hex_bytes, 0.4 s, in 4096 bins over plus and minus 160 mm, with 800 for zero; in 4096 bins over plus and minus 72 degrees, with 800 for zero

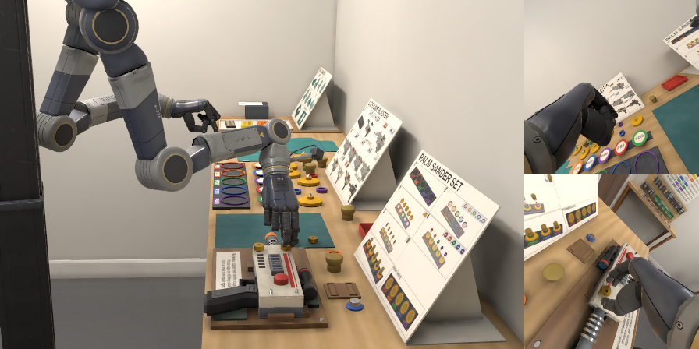R 60 537 1391, 0 100 0, 16 0 -99, 31, tips 15 24 125, 24 70 126, 7 70 125, -10 40 66, -21 39 60. L -128 394 1844, 64 76 4, -76 64 -4, 0, tips 21 -44 80, 17 -48 124, 6 -44 74, -10 -40 66, -22 -39 59. Base. Camera 614, 0 27 96, 100 -1 0

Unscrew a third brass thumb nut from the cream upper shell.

7FD80E8A5800800800C947FE84E7FE8007B48008007BE7FD800800800800800800800800800800800800FFF800800800800800800800800800800800800800800800800800800
